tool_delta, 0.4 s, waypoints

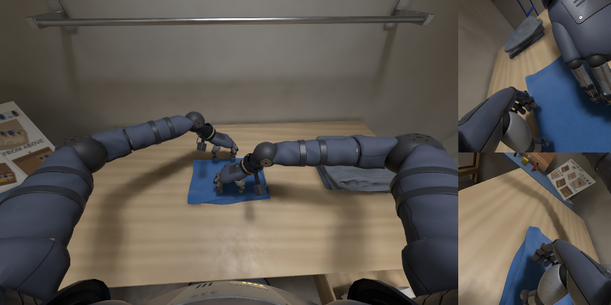R 5 533 279, 2 100 0, -100 2 8, 60, tips 15 9 124, 21 84 125, 4 84 125, -12 85 122, -28 87 109. L -22 533 439, -2 100 0, -99 -2 -15, 60, tips 15 -9 124, 21 -84 125, 4 -84 126, -13 -85 122, -27 -87 109. Base. Head 0 49. Camera 1388, 0 75 66, 100 0 0

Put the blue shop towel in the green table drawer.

R501512531497500487499t500500500i500500500m500500500r500500500l500499500 L502489530503500514499t500500500i500500500m500501500r500500500l500500500 B500500500
